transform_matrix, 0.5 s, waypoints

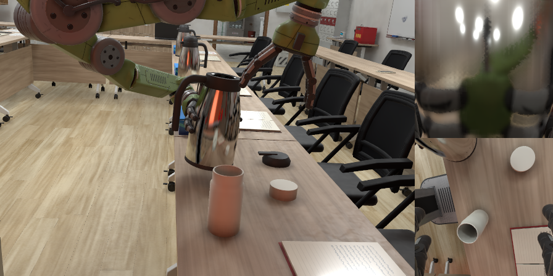R 583 27 298, -20 16 -97, 96 -16 -23, 126, tips 18 -74 147, 18 74 147, -18 74 147, -18 -74 147. L 481 230 158, 37 -91 -17, -92 -39 9, 118, tips 18 68 147, 18 -66 148, -18 -69 147, -18 70 147. Camera 348 -845 465, 10 95 -31, 99 -8 7
right matrix: 0.187 0.962 -0.200 0.583 0.974 -0.156 0.163 0.027 0.125 -0.226 -0.966 0.298; gripper: 0.126; thumb: 0.018 -0.074 0.147; index: 0.018 0.074 0.147; middle: -0.018 0.074 0.147; ring: -0.018 -0.074 0.147
left matrix: 0.149 -0.915 0.374 0.481 -0.118 -0.392 -0.912 0.230 0.982 0.092 -0.167 0.158; gripper: 0.118; thumb: 0.018 0.068 0.147; index: 0.018 -0.066 0.148; middle: -0.018 -0.069 0.147; ring: -0.018 0.070 0.147

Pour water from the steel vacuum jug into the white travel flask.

right matrix: 0.187 0.962 -0.199 0.583 0.974 -0.156 0.163 0.027 0.125 -0.225 -0.966 0.298
left matrix: 0.370 -0.925 0.087 0.437 -0.153 -0.153 -0.976 0.157 0.916 0.348 -0.198 0.175; gripper: 0.103; thumb: 0.018 0.040 0.151; index: 0.018 -0.017 0.149; middle: -0.018 -0.018 0.149; ring: -0.018 0.018 0.149
